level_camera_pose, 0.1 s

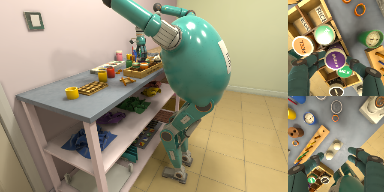R 116 123 1517, 1 100 1, 97 -1 24, 60, tips 0 -39 145, 12 38 146, -12 38 147. L -28 231 1177, 0 100 0, -47 0 88, 48, tips 0 33 145, 12 -32 147, -12 -33 147. Base. Camera 1167, -1 41 91, 100 3 0
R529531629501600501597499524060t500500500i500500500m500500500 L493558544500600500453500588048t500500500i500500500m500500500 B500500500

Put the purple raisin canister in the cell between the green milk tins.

Rm500501500 L493558544500600500453500588047t500502500
